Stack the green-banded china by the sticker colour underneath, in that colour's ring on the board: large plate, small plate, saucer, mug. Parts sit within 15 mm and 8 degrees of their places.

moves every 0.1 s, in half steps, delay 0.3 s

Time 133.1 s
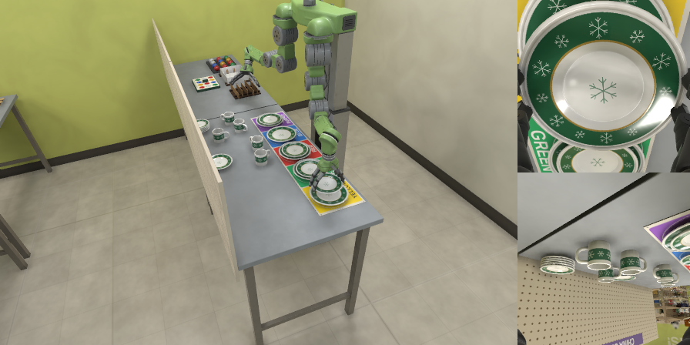C538 R461738806478574437595500468126t518399627i518602628m482602628r482398629e511684778 L568758551500600502405501467126t518574646i518425645m482423645r482575646e565700627

R501500502 L500516500t500497501i500504502m500505502r500496502
Lt500501500i500499500m500499500r500501500
Lt500501500i500499499m500499499r500501499
Lt500502500i500498499m500498499r500501499
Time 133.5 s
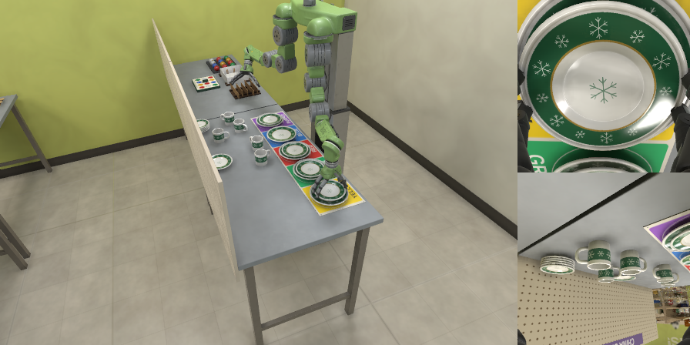C538 R461738806478574437595500468126t518399627i518602628m482602628r482398629e511684778 L570767550500600500406501467126t518575646i518424645m482423645r482575646e566703627

Lt500506497i500495497m500496497r500504497
Lt500506496i500494497m500494497r500506497
Li500497498m500497498r500504498
hold
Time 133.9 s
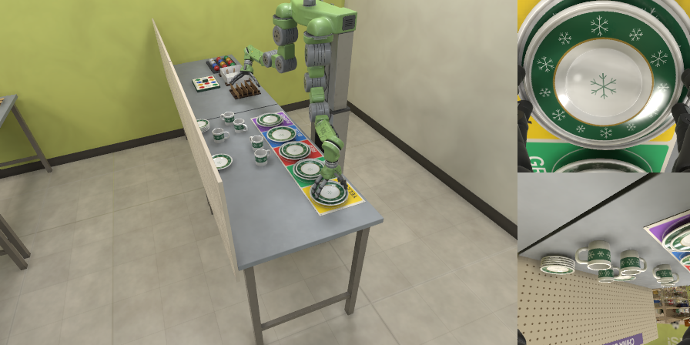C538 R461738806478574437595500468126t518399627i518602628m482602628r482398629e511684779 L570767550501600500406500467126t518577645i518423645m482422644r482577645e566704627

hold
hold
hold
hold
hold
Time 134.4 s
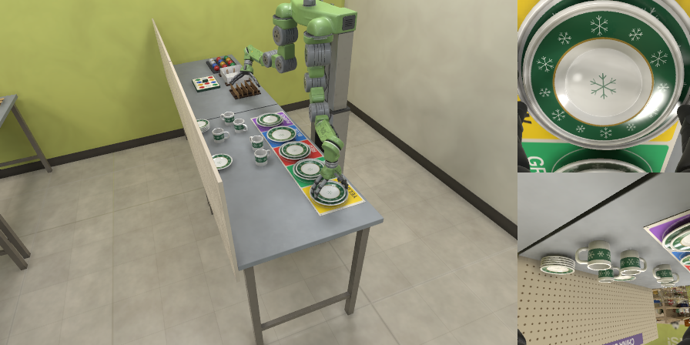C538 R461738806478574437595500468126t518399627i518602628m482602628r482398629e511684779 L570767550501600500406500467126t518582641i518419642m482418642r482581642e566704627

hold
hold
L501500502
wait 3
L500478500e500506500
L496454501
L476444507500504500500
L453446514500508500500t500502499i500497498m500498499r500503498
